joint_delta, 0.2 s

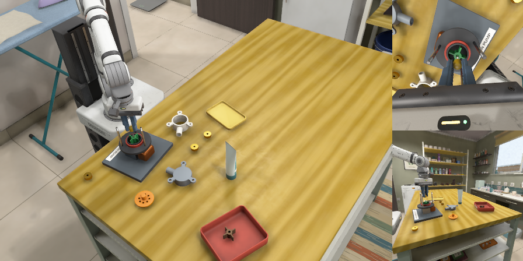R joints 30 2 108 0 70 -155, 417 -206 145, 1 -1 -100, -82 -57 0, 15. Torso joints 459. Camera 1236 -738 1025, -49 52 -70, 77 63 -7

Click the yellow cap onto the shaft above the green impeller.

R500504509500488500485
